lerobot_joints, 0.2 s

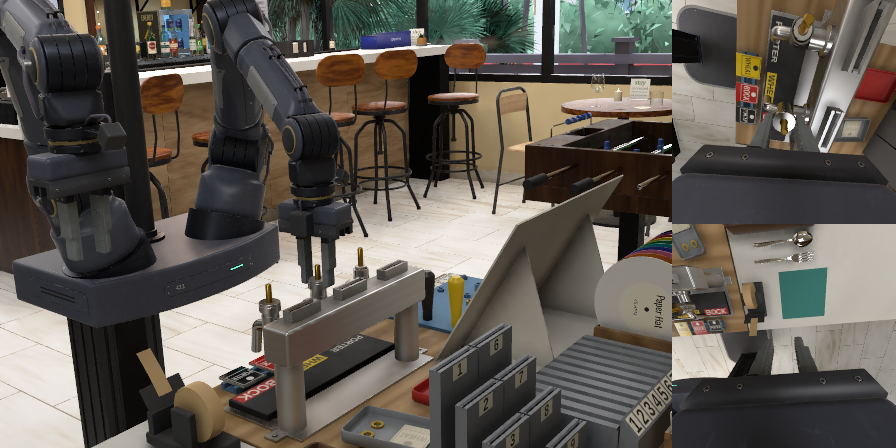R joints 1 15 -22 86 -14 73 -19, 430 -412 311, 0 0 -100, 0 -100 0, 30. L joints -53 57 -36 83 15 57 115, 476 -42 174, 0 0 -100, 100 10 0, 31. Torso joints 573. Base. Camera 1292 -952 579, -63 74 -25, 77 64 -4
{"right_j1.pos": 0.9, "right_j2.pos": 14.7, "right_j3.pos": -21.8, "right_j4.pos": 85.9, "right_j5.pos": -14.0, "right_j6.pos": 73.3, "right_j7.pos": -18.6, "right_grip.pos": 27, "left_j1.pos": -53.5, "left_j2.pos": 57.2, "left_j3.pos": -36.0, "left_j4.pos": 83.2, "left_j5.pos": 14.8, "left_j6.pos": 56.7, "left_j7.pos": 115.4, "left_grip.pos": 28, "t1.pos": 572.7, "forward.pos": 0.0, "left.pos": 0.0, "turn_left.pos": 0.0}

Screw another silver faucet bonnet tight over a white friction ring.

{"right_j1.pos": 0.9, "right_j2.pos": 14.7, "right_j3.pos": -21.8, "right_j4.pos": 85.8, "right_j5.pos": -14.0, "right_j6.pos": 73.3, "right_j7.pos": -18.7, "right_grip.pos": 27, "left_j1.pos": -49.5, "left_j2.pos": 55.3, "left_j3.pos": -29.1, "left_j4.pos": 83.3, "left_j5.pos": 7.7, "left_j6.pos": 55.8, "left_j7.pos": 92.0, "left_grip.pos": 0, "t1.pos": 572.5, "forward.pos": 0.0, "left.pos": 0.0, "turn_left.pos": 0.0}
